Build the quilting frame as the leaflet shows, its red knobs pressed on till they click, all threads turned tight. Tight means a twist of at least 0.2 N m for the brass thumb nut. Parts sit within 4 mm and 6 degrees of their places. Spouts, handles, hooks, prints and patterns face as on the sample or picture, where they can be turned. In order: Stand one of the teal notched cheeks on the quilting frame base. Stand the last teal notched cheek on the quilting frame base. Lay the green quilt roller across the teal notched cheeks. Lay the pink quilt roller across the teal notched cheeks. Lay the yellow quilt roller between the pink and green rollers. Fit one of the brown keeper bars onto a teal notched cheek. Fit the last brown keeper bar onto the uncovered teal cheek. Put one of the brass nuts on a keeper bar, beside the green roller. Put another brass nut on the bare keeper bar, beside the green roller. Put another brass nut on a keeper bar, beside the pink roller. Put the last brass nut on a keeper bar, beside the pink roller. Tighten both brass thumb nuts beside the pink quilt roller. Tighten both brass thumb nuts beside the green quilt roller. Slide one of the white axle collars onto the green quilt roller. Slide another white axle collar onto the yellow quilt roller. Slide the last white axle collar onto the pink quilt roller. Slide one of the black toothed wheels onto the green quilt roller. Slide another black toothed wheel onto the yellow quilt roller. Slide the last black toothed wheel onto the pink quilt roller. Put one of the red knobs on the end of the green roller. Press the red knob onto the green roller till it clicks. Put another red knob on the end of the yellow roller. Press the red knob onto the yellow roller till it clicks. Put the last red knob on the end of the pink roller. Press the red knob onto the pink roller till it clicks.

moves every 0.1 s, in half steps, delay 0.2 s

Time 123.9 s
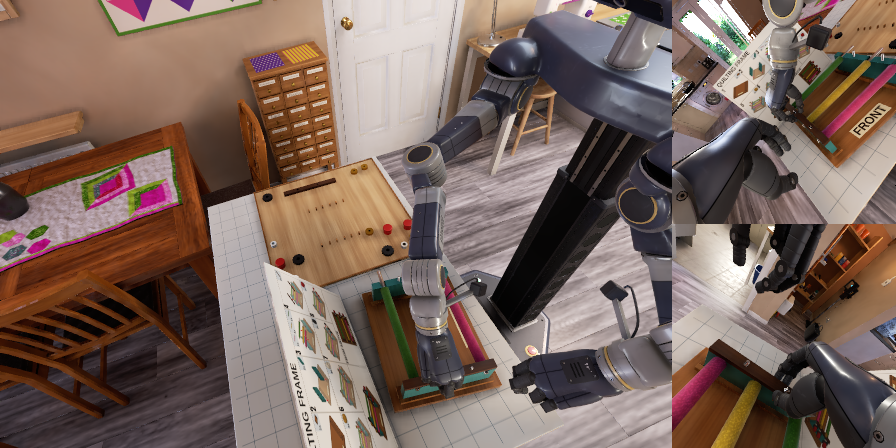C549 R538684304500600497521497402013t515532624i524560625m506560626r490542556l478542551e542632407 L575663294500600500600500499033t515477624i523430625m506430625r490460566l478461560e649669306

Rt500497500i500504500m500504500
hold
Rt500499500i500503500m500504500r500499502l500499502
Rm500502499r500499504l500499503
Rl501498506
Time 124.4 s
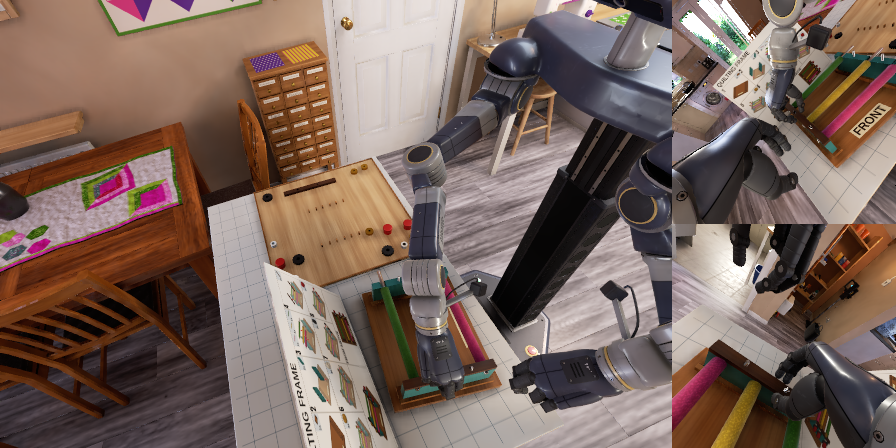C549 R538684304500600497521497402021t515528624i524564626m506564626r490542556l478542551e542632407 L575663294500600500600500499033t515477624i523430625m506430625r490460566l478461560e649669306

Rr500499506l500500504
Rl500500502
Rr500499504l500500502
hold
Rr500500502
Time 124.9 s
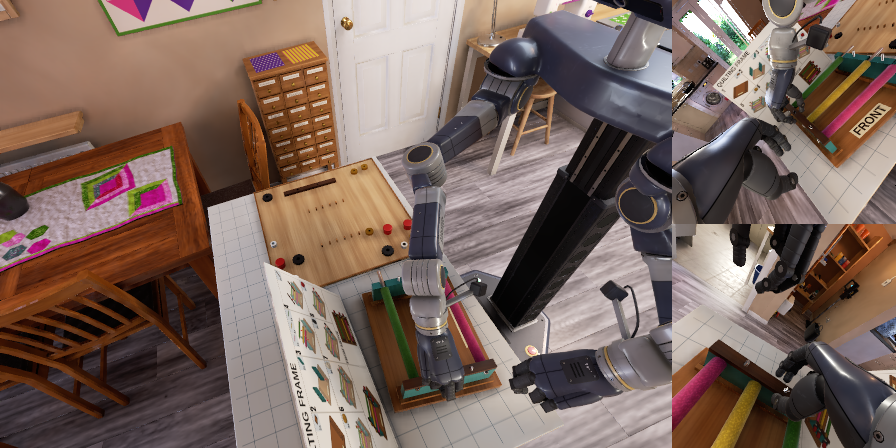C549 R538684304500600497521497402023t515528624i524566626m506566625r490540563l478540556e542632407 L575663294500600500600500499033t515477624i523430625m506430625r490460566l478461560e649669306

Rl500500502
R501492502
R501482502l501499502
R503470505t500497500i500503500m500503500
R500458508500502500500e491478504
R492456521500510500500e477474521
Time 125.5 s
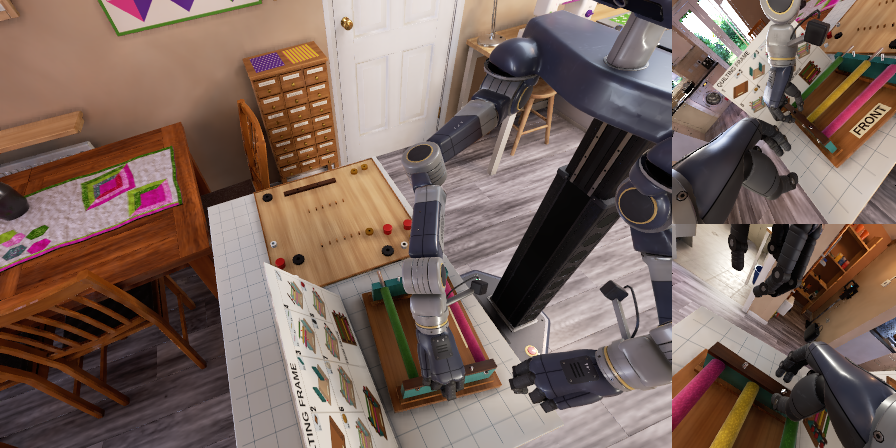C549 R538682304500600497521497402023t515528624i524566626m506566625r490540566l479539560e542631407 L575663294500600500600500499033t515477624i523430625m506430625r490460566l478461560e649669306

R484464543500518500500
R476474564500528500500
R470482575500534500500
R469490580501536498500e462488576
R469494580501538498500e468486576
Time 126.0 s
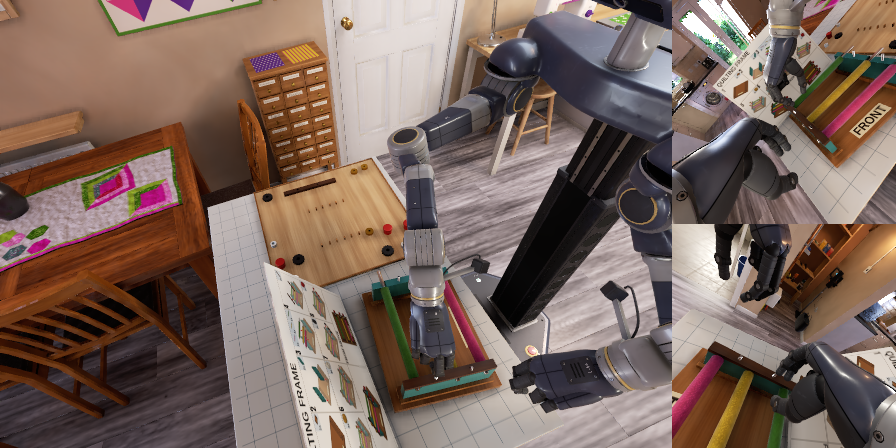C549 R533672316499600497501497400029t515525624i524569626m506569625r490540566l479539560e531626422 L574663294500600500600500499033t515477624i523430625m506430625r490460566l478461560e649669306

R469494579501538498500e475490572
R470496577501538498500e481490565
R468498576500538500500
R467500578500538500500
R469502579501536498500
